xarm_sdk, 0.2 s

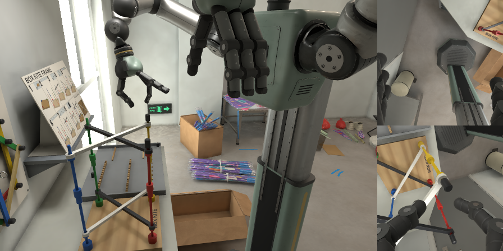R 429 -205 434, -16 30 -94, -89 38 27, 35, tips 0 -27 145, 23 101 130, 0 25 147, -23 100 132. L 441 259 603, 0 0 -100, 0 -100 0, 126, tips 0 76 145, 23 -74 147, 0 -74 147, -23 -74 147. Base. Camera 658 570 670, -44 -81 -38, -88 47 2
right.set_servo_cartesian([428.8, -204.8, 434.2, 164.3, 11.9, -116.4])
right.set_gripper_position(237)
right.move_thumb(0.0, -27.4, 144.7)
right.move_index(23.0, 101.3, 130.4)
right.move_middle(0.0, 25.5, 146.8)
right.move_ring(-23.0, 99.6, 131.9)
left.set_servo_cartesian([440.8, 259.1, 602.7, -180.0, 0.2, 0.0])
left.set_gripper_position(850)
left.move_thumb(0.0, 75.7, 144.9)
left.move_index(23.0, -74.1, 146.5)
left.move_middle(0.0, -74.1, 146.5)
left.move_ring(-23.0, -74.1, 146.5)
base.move(0.0, 0.0, 0.0)

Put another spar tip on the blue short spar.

right.set_servo_cartesian([414.0, -259.1, 405.5, 162.7, 13.1, -108.1])
right.set_gripper_position(238)
right.move_thumb(0.0, -26.8, 145.1)
right.move_index(23.0, 102.4, 129.8)
right.move_middle(0.0, 25.9, 146.8)
right.move_ring(-23.0, 103.0, 128.5)
left.set_servo_cartesian([440.6, 258.9, 602.8, -179.9, 0.1, 0.0])
base.move(-0.2, 0.1, 0.0)
